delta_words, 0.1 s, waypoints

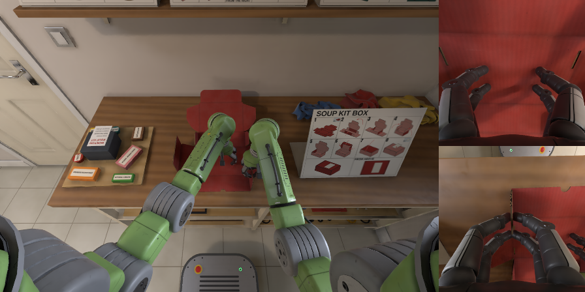R 132 689 356, -1 100 1, -100 -1 -1, 0, tips 18 -6 146, 18 7 146, -18 5 145, -18 -5 145. L 9 734 439, 1 100 6, -100 1 -2, 79, tips 18 47 147, 18 -48 146, -18 -47 147, -18 48 147. Base. Head 0 55. Camera 752, 0 82 57, 100 0 0

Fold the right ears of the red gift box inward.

R up 7 away 32 ccw 1t500516492i500478488m500480489r500520489 L down 15 near 3 tipaway 0 open 9t500499501i500491501m500500500r500500500 B500499500 E498499
